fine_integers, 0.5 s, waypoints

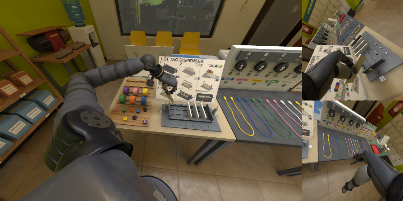R 532 -256 365, 0 0 -100, 100 0 0, 96, tips 15 -12 123, 21 106 124, 4 106 125, -13 107 122, -28 104 102. L 492 309 151, 19 8 -98, -63 77 -6, 0, tips 18 -42 124, 16 -57 125, 5 -52 124, -10 -41 59, -20 -37 55. Base. Head 46 45. Camera 106 59 541, 49 50 -71, 72 -70 0
53178,-25571,36496,-22227,-22202,12,9600,1495,-1204,12306,2112,10565,12424,395,10633,12532,-1254,10668,12163,-2815,10436,10223,49239,30886,15071,-9914,27637,194,0,1804,-4184,12407,1642,-5693,12499,514,-5235,12373,-951,-4061,5891,-2048,-3665,5529,0,0,0,8017,7937

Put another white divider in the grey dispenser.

53184,-25611,36493,-22215,-22197,3,9600,1492,-1200,12307,2112,10562,12425,393,10631,12533,-1256,10666,12164,-2816,10434,10224,53509,21732,11211,-9882,27536,-79,0,1990,-7720,10333,1995,-3713,11681,435,-3735,11486,-977,-3993,5889,-1989,-3659,5534,0,3,3,7994,7936
